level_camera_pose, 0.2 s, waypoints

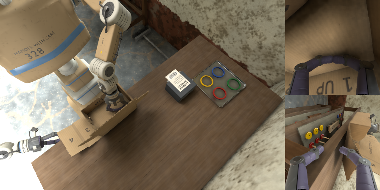R -436 766 74, 85 41 32, 33 -90 27, 37, tips 0 -29 146, 0 24 146. L -157 767 206, 3 96 -29, 97 4 25, 0, tips 0 8 125, 0 -5 126. Base. Camera 1585, -3 93 36, 100 3 0
R391691268585541532533410527037t500500500i500500500 L461692301503596471597504525000t500500500i500500500 B500500500

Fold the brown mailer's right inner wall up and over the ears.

R395682269580552529541416536036t500503499i500502500 L460693302503596471597505524000t500498501i500504499
